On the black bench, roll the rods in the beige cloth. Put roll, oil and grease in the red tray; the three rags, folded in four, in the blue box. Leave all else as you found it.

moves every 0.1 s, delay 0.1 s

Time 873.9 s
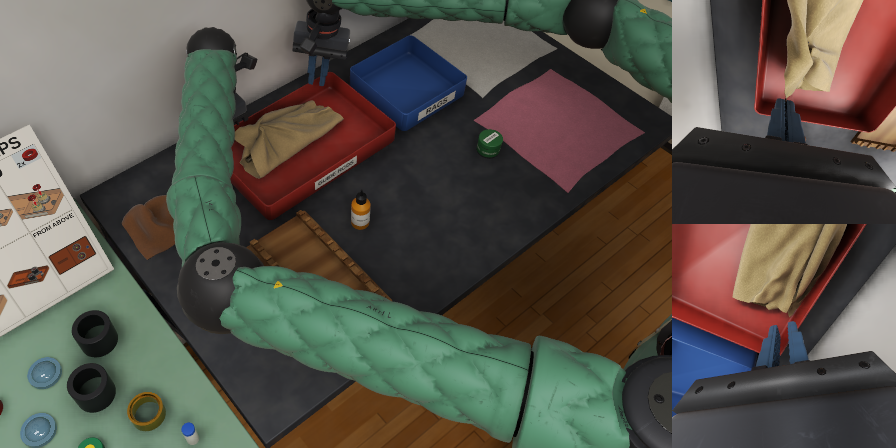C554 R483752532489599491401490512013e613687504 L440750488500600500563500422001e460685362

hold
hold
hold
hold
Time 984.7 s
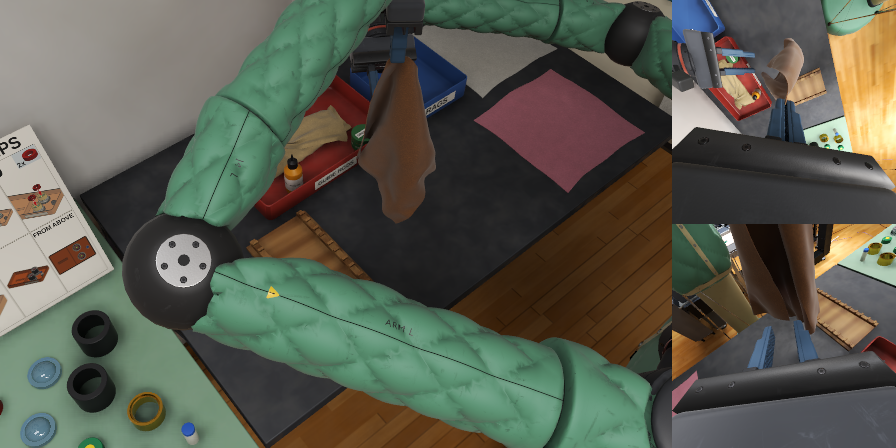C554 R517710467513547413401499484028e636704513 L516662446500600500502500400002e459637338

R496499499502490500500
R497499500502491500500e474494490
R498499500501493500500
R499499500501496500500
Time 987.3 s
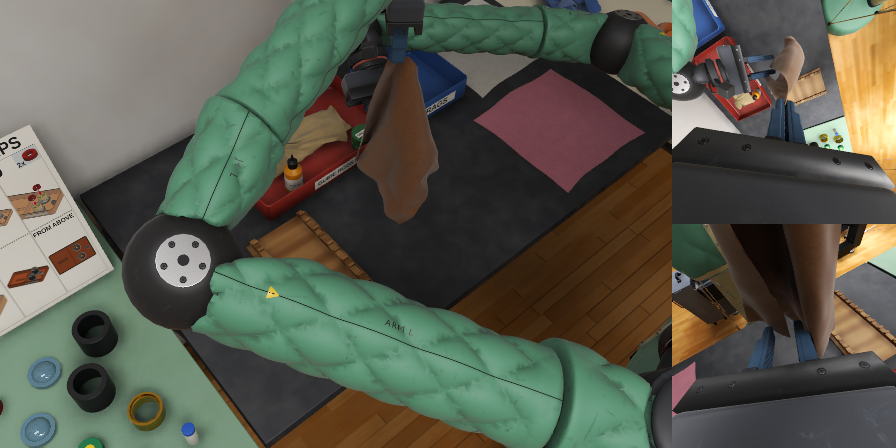C554 R519716455528550418405500468028e629706509 L516662446500600500502500400002e459637338

hold
hold
hold
hold
hold
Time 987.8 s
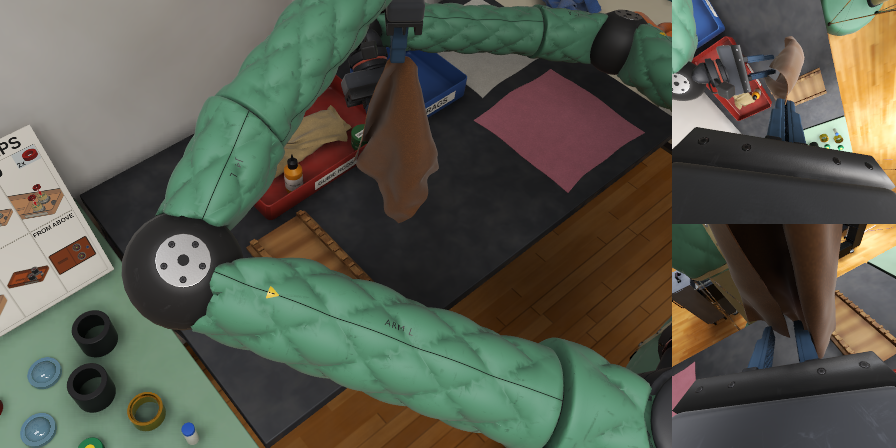C554 R519716455528550418405500468028e629706509 L516662446500600500502500400002e459637338

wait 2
R501499499500500500472
R501500498
R501500498
R501499498
hold
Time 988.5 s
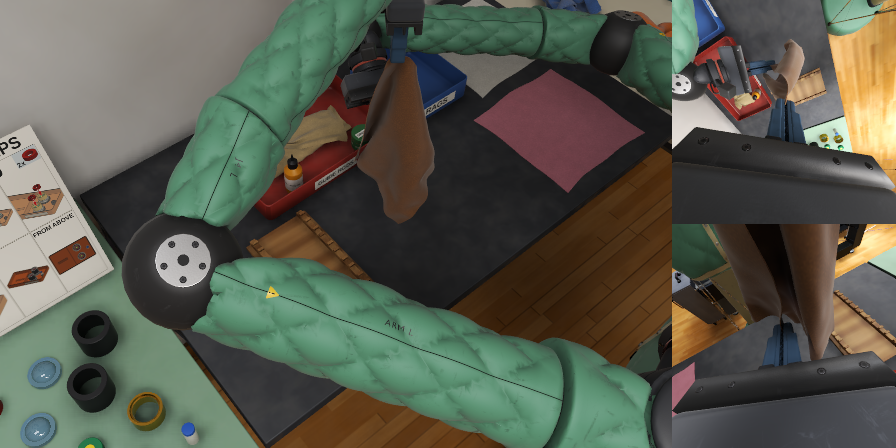C554 R518716454528550418405500468002e628706509 L516662446500600500502500400002e459637338

hold
hold
hold
hold
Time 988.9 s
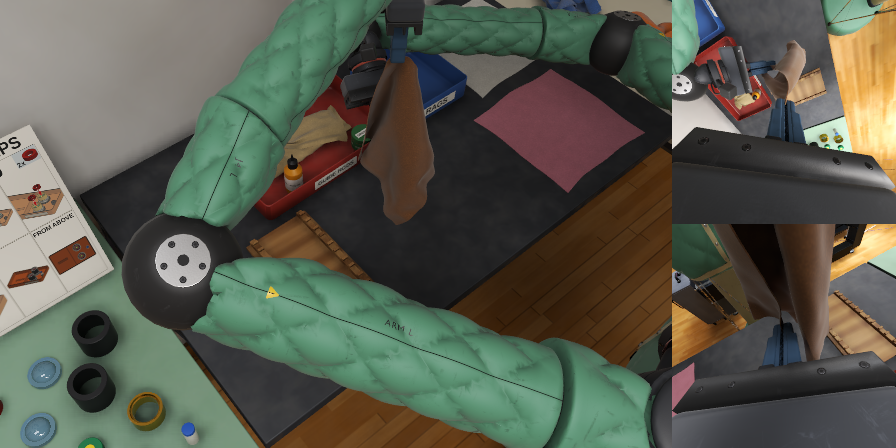C554 R518716454528550418405500468002e628706509 L516662446500600500502500400002e459637338

hold
hold
hold
hold
R504498500501501500500 L502498499
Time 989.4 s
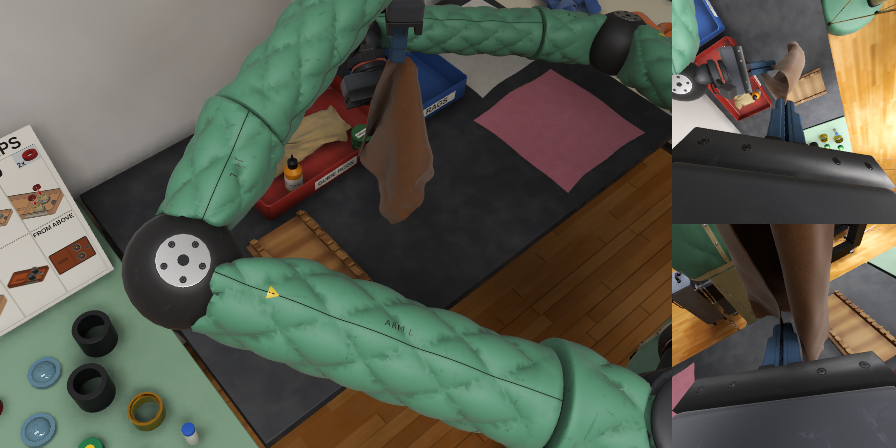C554 R518716454528550418405500468002e628706509 L516662446500600500502500400002e459637338

R507497501503502500500e503496502 L502498497500498500500
R513494503505505499500e509492506 L503497495499497500500
R517491504507507497500e517489509 L504497493499496500500
R521490506508509497500e522486511 L504496492499494500500
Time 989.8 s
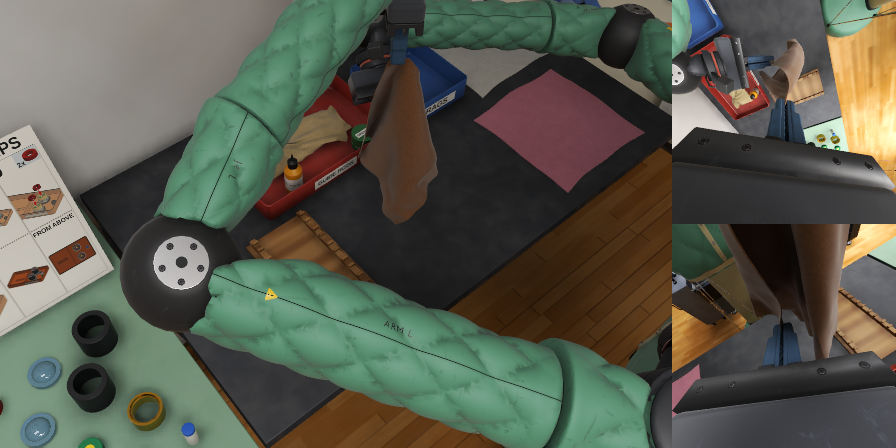C554 R522715455524554420404503473002e632704511 L516662445500600499505499400002e459637338

R523490506510510497500 L503496490499494500500
R524489507511511496500 L503497490499494500500
R523489506510510496500 L503499490499493500500
R523488506510510496500 L503500491499493500500
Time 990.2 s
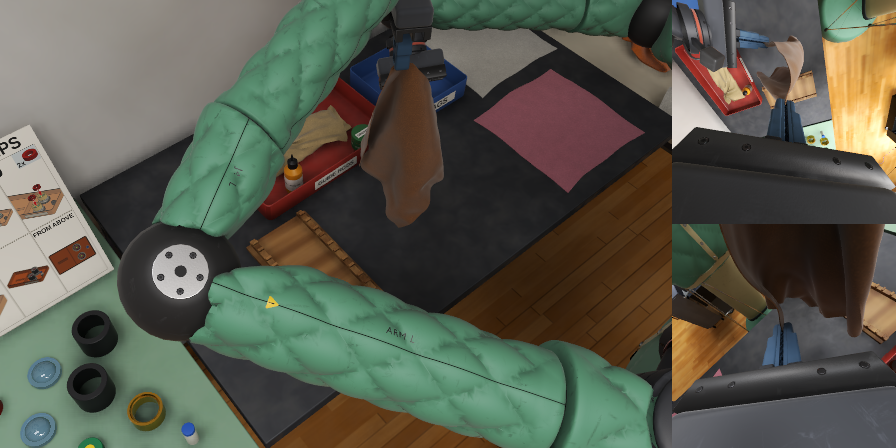C554 R532711458515566426401512491002e648695518 L517661440501600498516498401002e459636334

R523488506510511496500 L503501491499493499500
R523489506510511496500e524479507 L504502491499493499500
R523488505510510496500 L505503492499494500500
R522487505511511496500 L505505492499494500500e499502499
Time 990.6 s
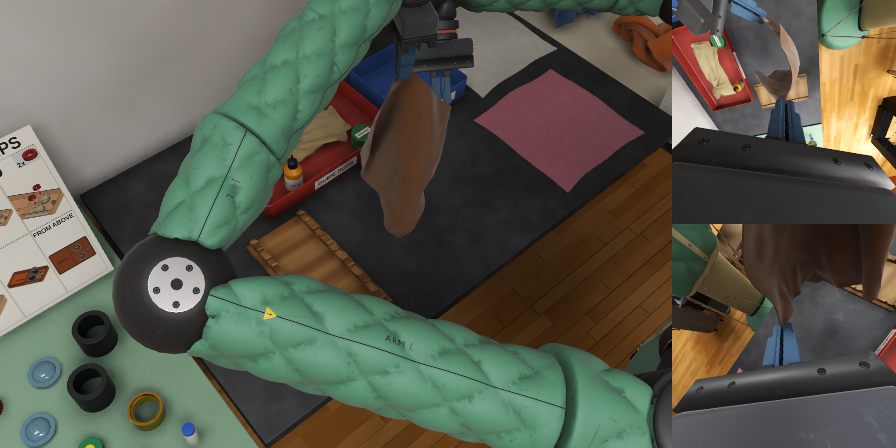C554 R542706461508576436402518510002e660685521 L518663437502600497526496403002e458636331

R522489505511511496500 L505506492499493500500e499501498
R521489504510510496500 L505508492499493500500
R521489503510510496500 L505509493499493500500
R520489503510510496500 L506510494499494499500
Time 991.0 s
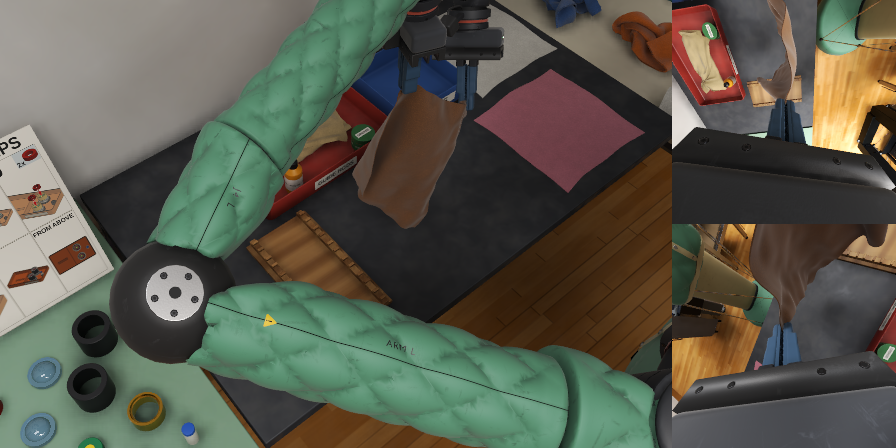C554 R550702462503584446406521527002e668678522 L519666434502600496534495406002e458636329

R520489503511511496500 L506511494499494499500
R519490502511510496500 L506513494500493500500
R519490501510510496500 L507514494500493500500
R519490501510511496500 L508515494499493500500
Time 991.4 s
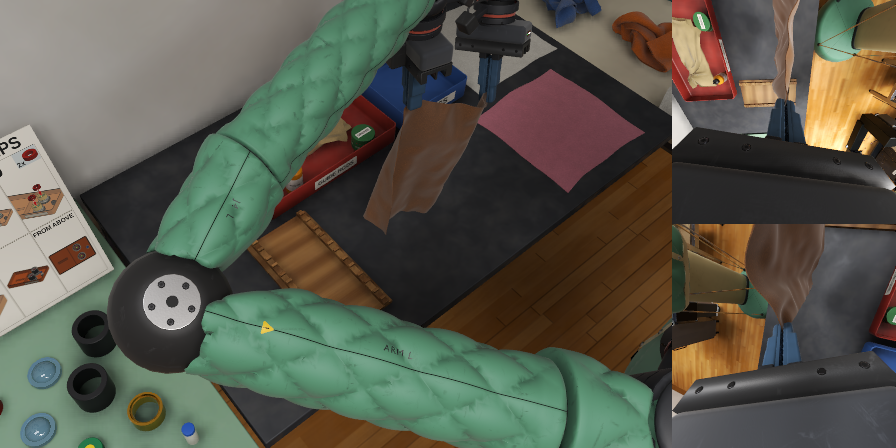C554 R558698464501592460413521545002e676669522 L522672432503600495544494410002e457638327

R518491501510511496500 L508516495499493500500
R517491501511510496500e507481498 L509517496499493499500e498507503
R517491500511510496500e506480498 L509517496499494499500e499506504
R516491499510511496500 L509518496499494500500e499507506
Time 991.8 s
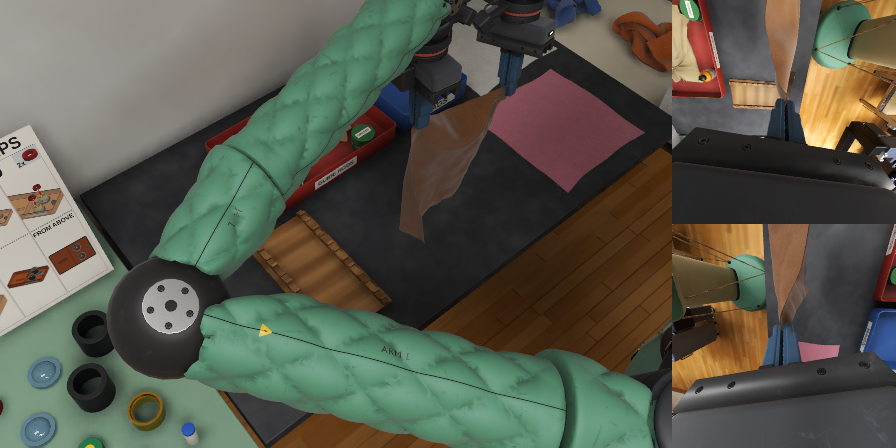C554 R566695464501597475423517561002e681661522 L525680430505600494553492415002e456640327

R515492498510510496500 L510518497500493500500e499508507
R514492499510509497500 L509517498500494500500
R512493498508508497500 L508515498499495500500
R508495499505506498500 L506510498499496499500
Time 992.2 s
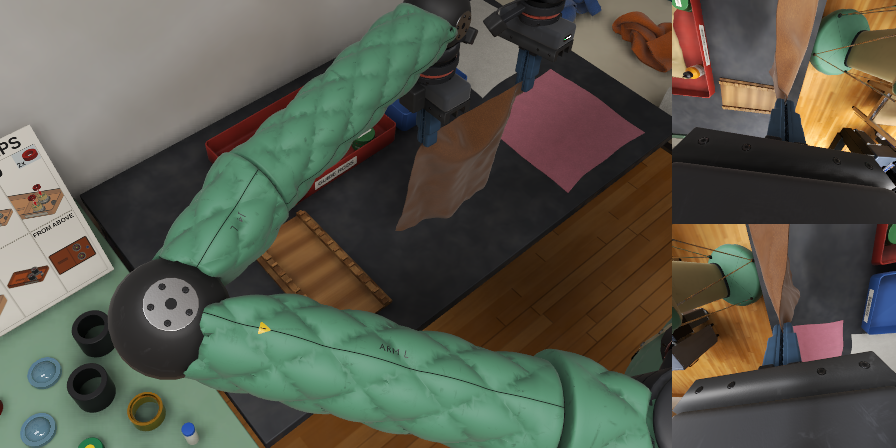C554 R572692464504599489434510574002e684652520 L529688429505600493560492421002e456642328

R505496499503503499500 L504505499
L502501499500499500500
hold
hold
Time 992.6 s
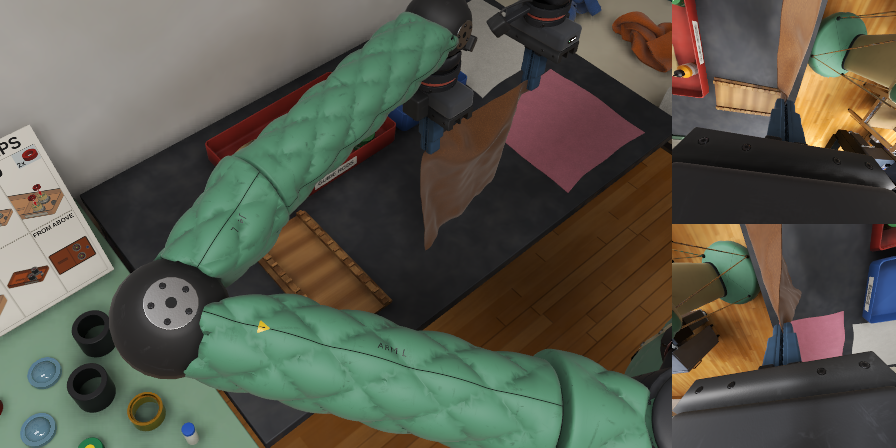C554 R573691464505600493437509577002e684650520 L530691429506600493563491423002e456644329

hold
L501499499
hold
hold
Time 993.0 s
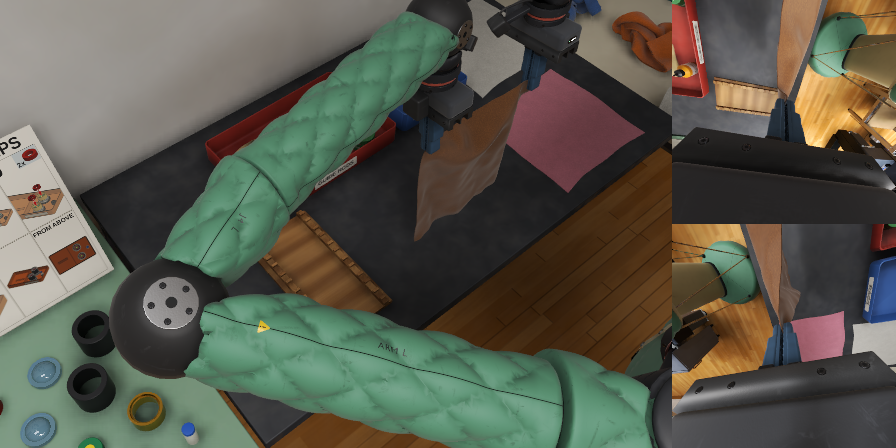C554 R573691464505600493437509577002e684650520 L530691429506600493563491423002e456644329

R501499499501501500500
hold
R501498499500500500500
hold
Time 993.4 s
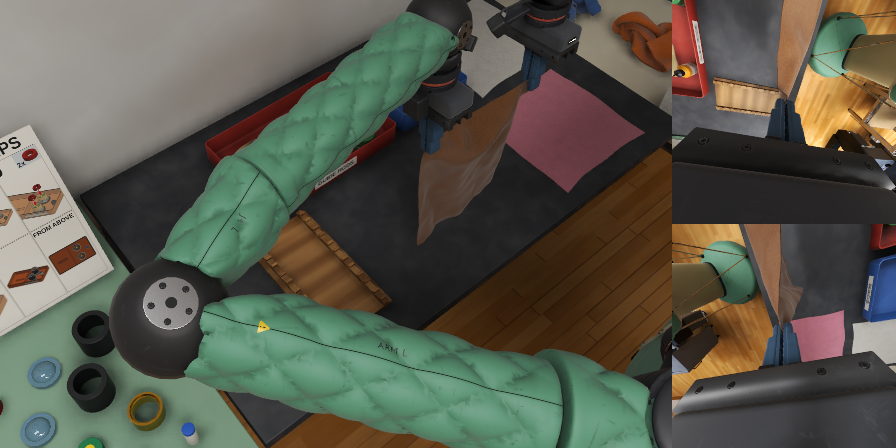C554 R573691464505600493438508578002e684650520 L530691428506600493563491423002e456644329

hold
hold
hold
hold
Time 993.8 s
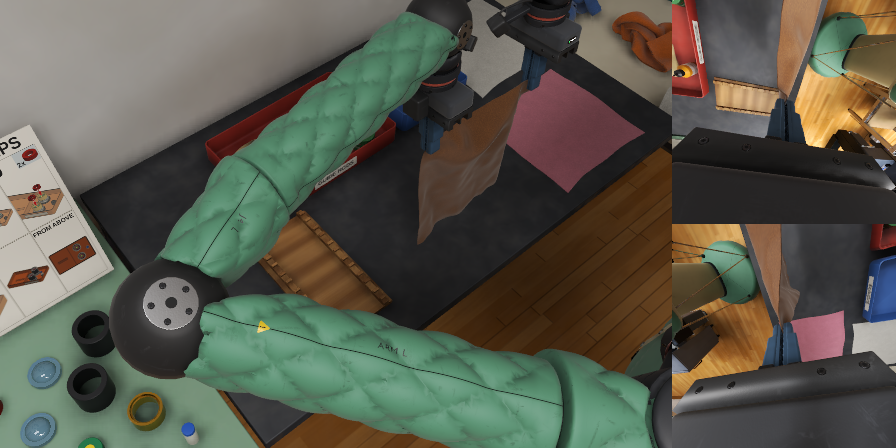C554 R573691464505600493438509578002e684650520 L530691429506600493563491423002e456644329

hold
hold
hold
R503500497499500499500 L503499496
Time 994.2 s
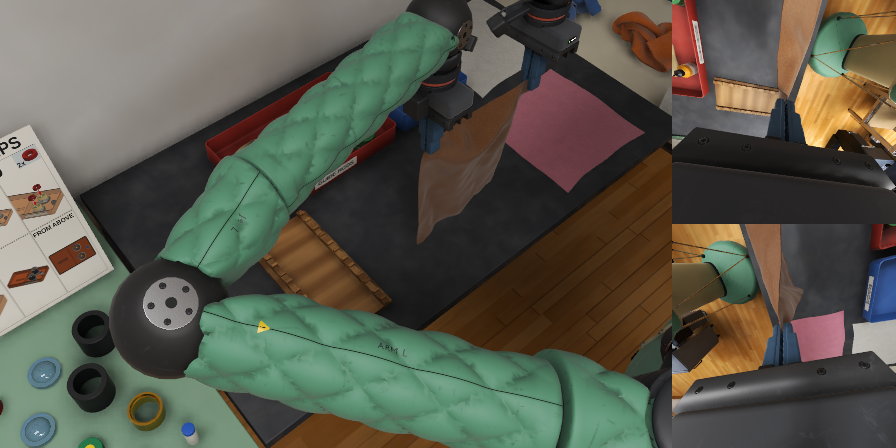C554 R573691464505600493438509578002e684650520 L530691429506600493563491423002e456644329

R506501494 L506500493499500499500
R511502489497500498500 L509502488497500497500
R515503484496500496500 L513503483495500496500
R518504480495500495500 L516504479494500496500e499504500
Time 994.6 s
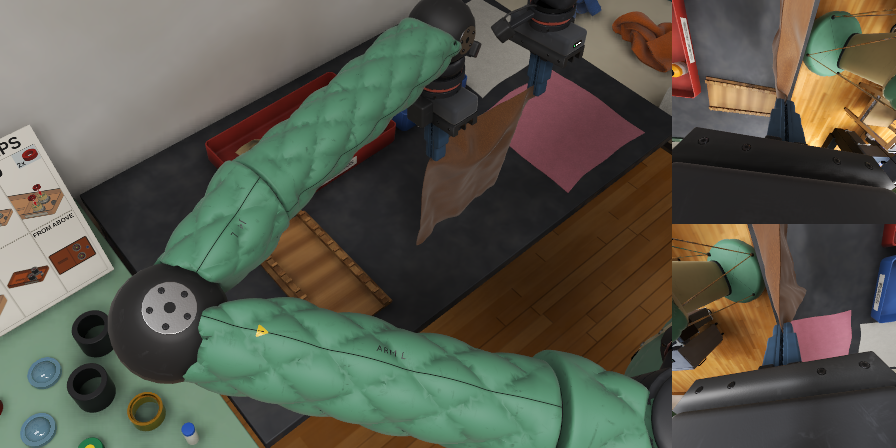C554 R577692461508599490438513577002e685650520 L532692425508599490562487423002e455645328

R520505478494500495500 L517506476494500495500e499505498
R519508480494500496500 L516508477494500495500
R516511483495500496500 L514511481495500496500
R511513487496500497500e501509502 L511514487497500497500
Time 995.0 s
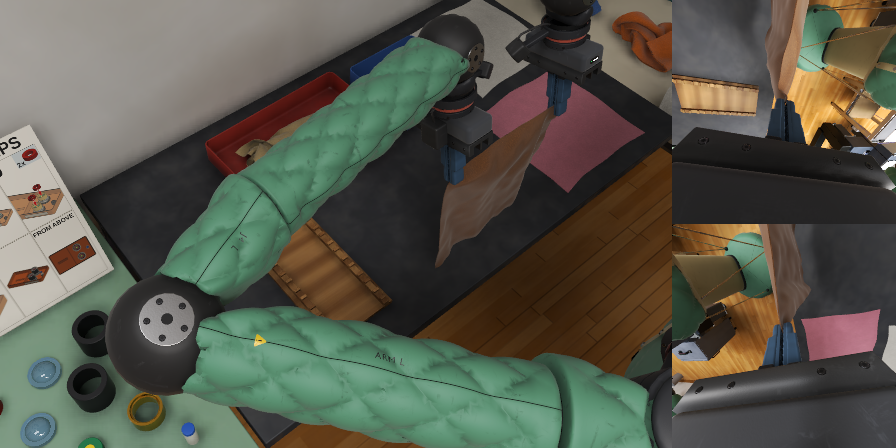C554 R584696452514597482439523576002e687653521 L539695415515597481561476424002e455646326

R507515491497500498500 L507515491498500498500
R502517497 L502516497498500499500
R498518503 L498517503
R494516508 L495516508
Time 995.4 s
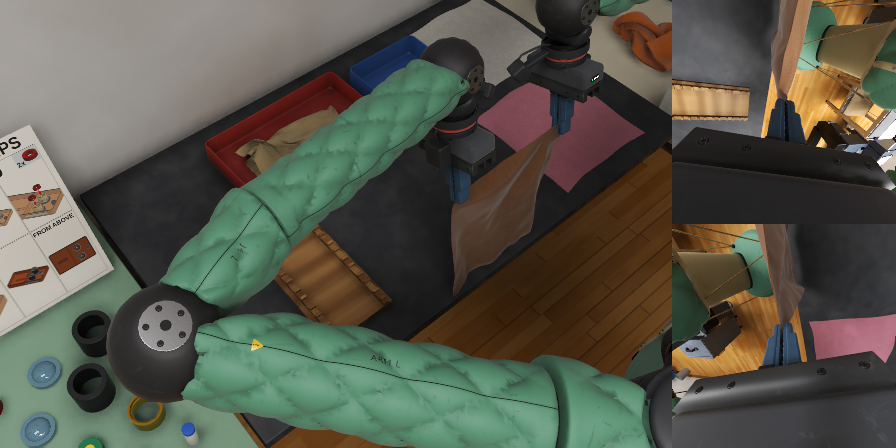C554 R586704450517596479439527575002e687658521 L540704413517596478560472425002e454652326

R492515510 L493516510e499509507
R491514511500500500500 L491515511
R491515511 L490514511
R491514512 L490514512
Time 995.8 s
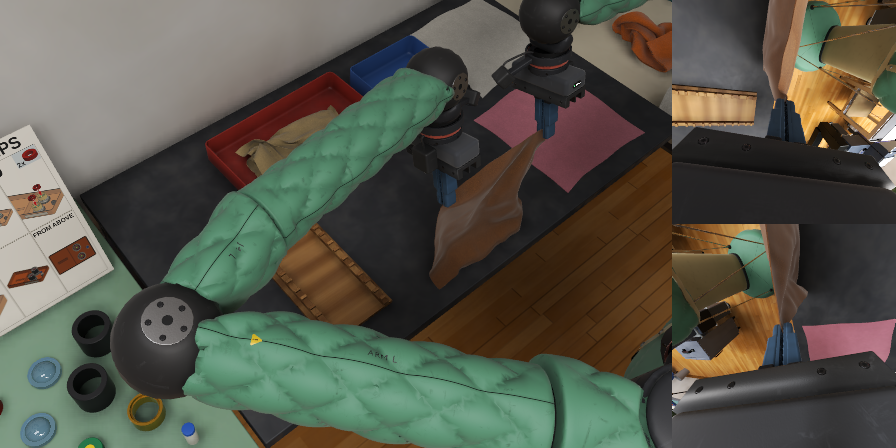C554 R582711454517596478440528575002e686661522 L537710418518596478560472425002e453654328

R490514513e494508501 L490514513
R490514513 L490514513
R490514514 L490514513
R489515514 L489515513e500509510
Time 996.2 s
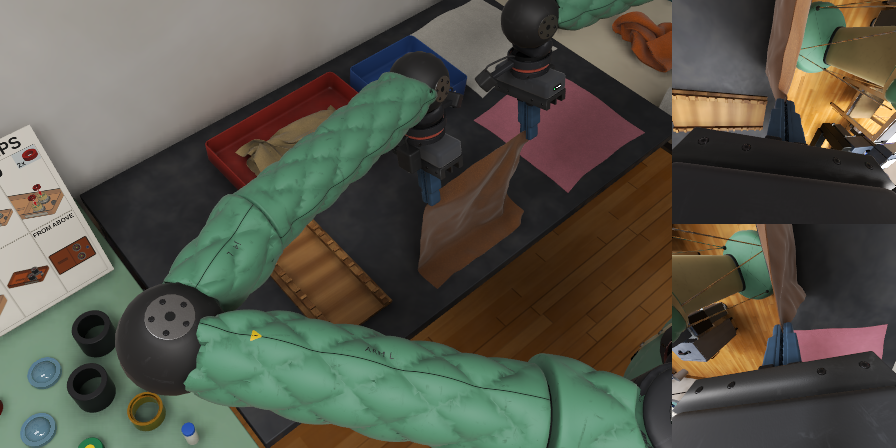C554 R578717461517596478440528575002e684664522 L532717424517596478560472425002e453658330

R489515513 L489515513e501507511
R489514513 L489514514
R489515513 L490515514
R489514513 L490515514
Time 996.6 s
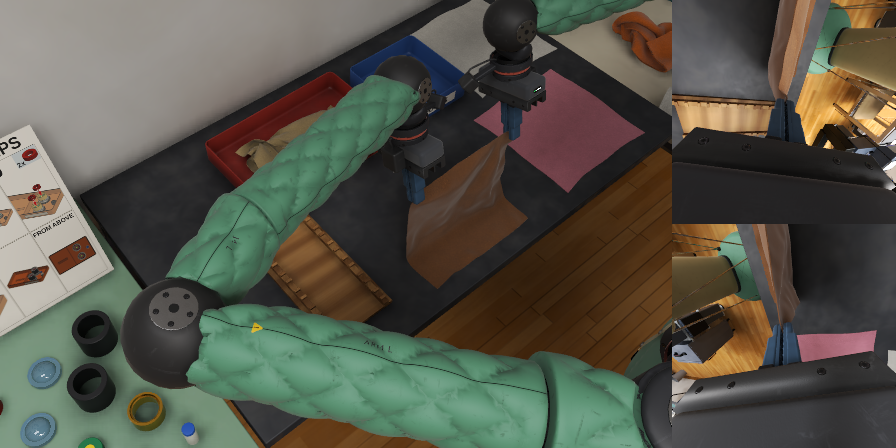C554 R572725467517596478440528575002e682668523 L527724430517596478560472425002e453661333

R490514513 L490514513
R490514514 L489514513
R489514514e489507500 L489514513
R489514513 L490514513
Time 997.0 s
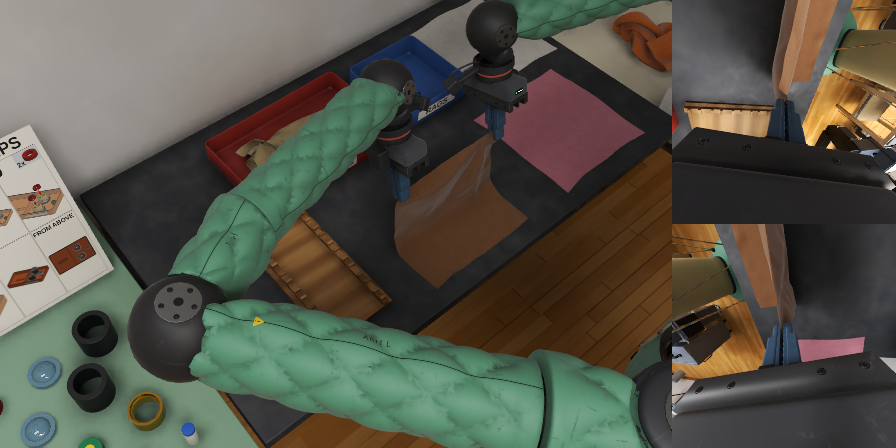C554 R567732473517596478440528575002e679672523 L522731436517596478560472425002e453665337

R489514513 L489513513e502507513
R489514513 L489514513e503507515
R489514513 L489515514e502509513
R490514514 L489514514
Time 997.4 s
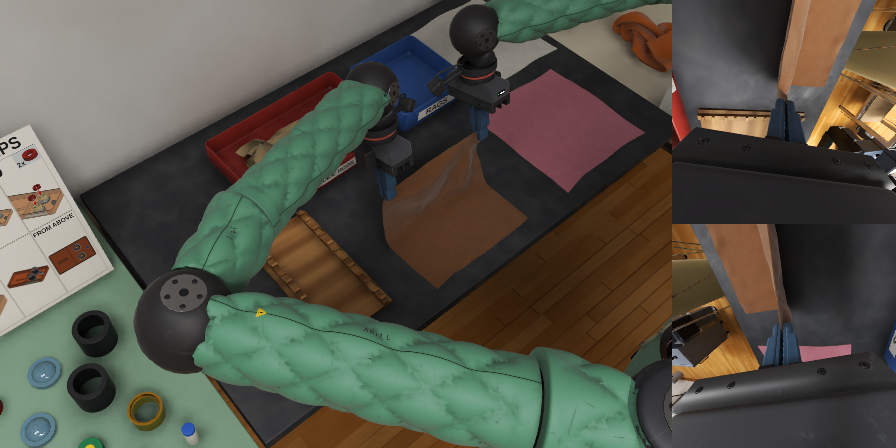C554 R562739480517596478440528575002e675674523 L517738443517596478560472425002e454667341

R490513514 L490513513
R489514513 L490514513
R489514513 L489514514
R489513513 L489513513
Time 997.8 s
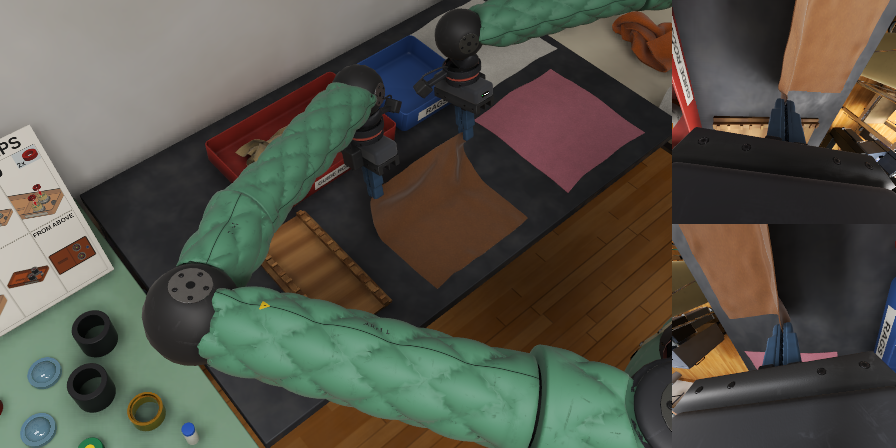C554 R556746487517596478440528575002e671679522 L511746450517596478560472425002e455672346

R490511513 L490511513
R490511513 L490510513e504507515
R489511514 L490511513e505508518
R489511513 L489511513e505508517
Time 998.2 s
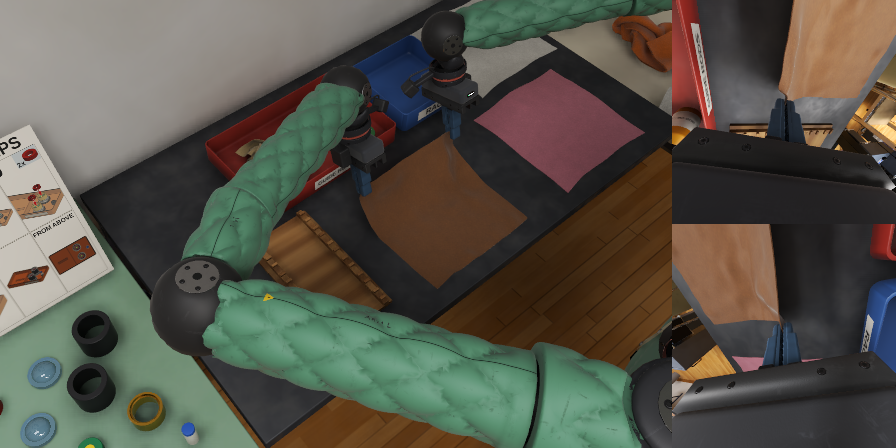C554 R552751492517596478439528575002e668681522 L507751455517596478560472425002e456674349

R489510513 L489511513
R489511513e483508497 L489511514
R490509513e482507497 L490510513
R491509512e483508497 L491509511
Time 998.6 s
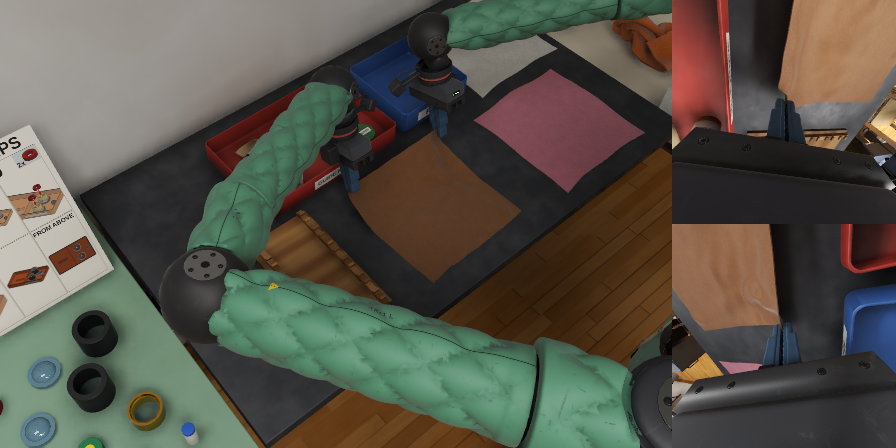C554 R547756499517596478439528575002e663684521 L501756462517596478560472425002e457676354

R493509510e484510497 L492508509
R494504507e488505498 L495503508
R497503503 L497503504
hold
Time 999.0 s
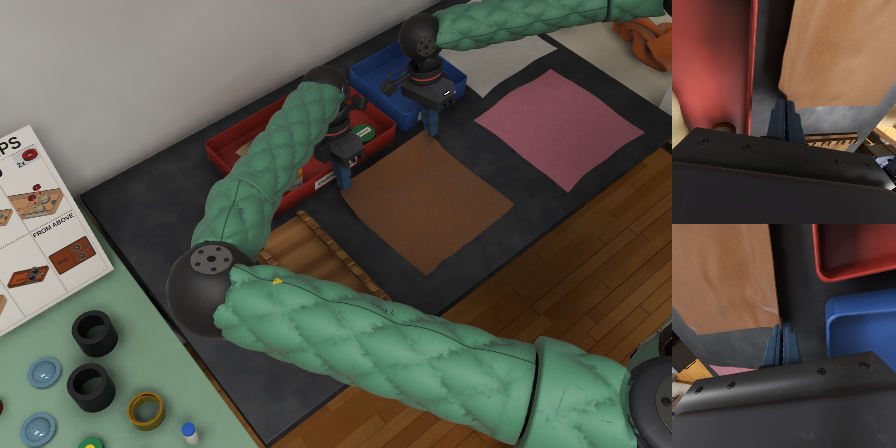C554 R543760503517596478439527575002e660685521 L498760466517596478560472425002e458678357

hold
hold
R501499500
L501499500
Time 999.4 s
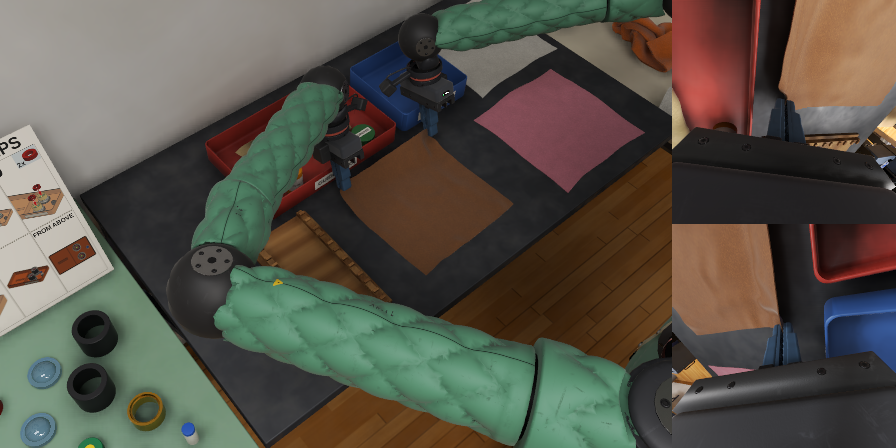C554 R543760503517596479440527575002e659685521 L498760466517596478560472425002e458679357

hold
L500499500
hold
hold
